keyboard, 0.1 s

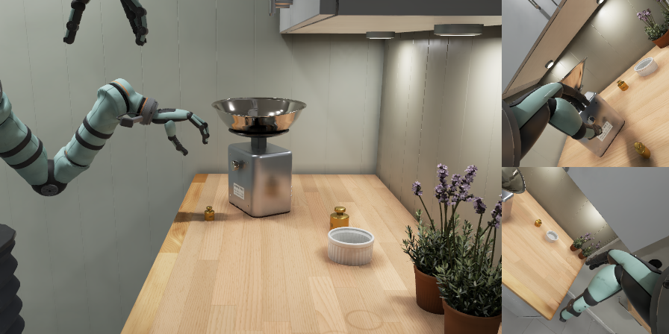R -202 -8 705, 0 100 0, 100 0 -1, 81, tips 13 -10 103, 18 89 104, 3 90 105. L -131 231 1123, 48 88 3, -87 48 -13, 39, tips 13 -13 105, 18 -66 105, 4 -65 105. Camera 413, 0 24 97, 100 0 0

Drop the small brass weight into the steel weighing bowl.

L> d3 f11 s2 j2
